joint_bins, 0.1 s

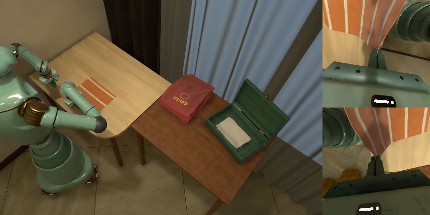R joints 53 41 -76 137 99 -126 43, 286 -137 194, 7 1 -100, 100 0 7, 2. L joints 55 37 -78 135 100 -128 46, 286 120 192, 7 0 -100, -100 0 -7, 2. Torso joints 419. Base. Camera -59 -1119 1615, 41 34 -84, 66 -75 2

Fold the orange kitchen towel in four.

127 129 127 130 127 128 129 0 129 128 126 130 128 127 131 0 128 131 128 128
